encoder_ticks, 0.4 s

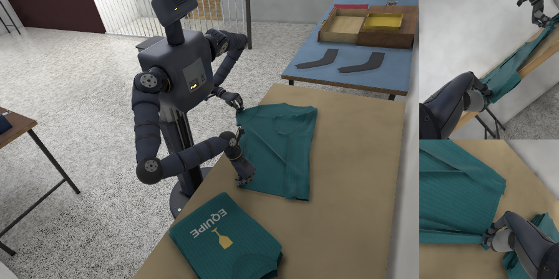R joints 55 46 -85 117 41 -75 69, 425 -144 52, -30 -4 -95, 95 11 -30, 0, tips 16 38 126, 22 52 126, 8 51 126, -12 47 122, -28 49 109. L joints -24 69 -89 111 -100 -94 136, 122 302 18, 63 -5 -78, -77 8 -63, 0, tips 6 -51 120, 21 -48 125, 3 -64 132, -11 -42 119, -28 -49 109. Torso joints 754. Base. Camera 859 -743 942, -53 54 -66, 79 59 -15
2679,2576,1079,3383,2517,1191,2829,0,16,38,126,22,52,126,8,51,126,-12,47,122,-28,49,109,1775,2834,1031,3309,906,984,3594,0,6,-51,120,21,-48,125,3,-64,132,-11,-42,119,-28,-49,109,754,0,0,2048

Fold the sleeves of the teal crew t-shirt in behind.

2678,2583,1080,3393,2512,1191,2833,0,22,86,97,18,25,112,5,38,119,-12,48,122,-28,49,109,1761,2828,1021,3305,899,973,3589,0,20,-81,99,18,-24,112,5,-33,117,-11,-42,119,-28,-50,109,754,0,0,2048
